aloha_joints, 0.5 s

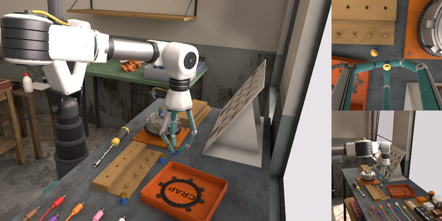R joints 108 38 -106 107 98 -80 1, 594 -138 43, 0 0 -100, 42 91 0, 13, tips 0 -13 199, 11 7 199, -11 6 199. Torso joints 298. Base. Camera 848 -803 482, -37 84 -40, 91 42 4
[1.887, 0.670, -1.846, 1.862, 1.707, -1.396, 0.014, 0.07, 0.000, -0.013, 0.199, 0.011, 0.007, 0.199, -0.011, 0.006, 0.199, 0.298, 0.000, 0.000, 0.000]

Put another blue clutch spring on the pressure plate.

[1.918, 0.644, -1.751, 1.919, 1.762, -1.485, -0.861, 0.00, 0.000, -0.009, 0.198, 0.005, 0.003, 0.197, -0.006, 0.003, 0.197, 0.297, 0.000, 0.000, 0.000]
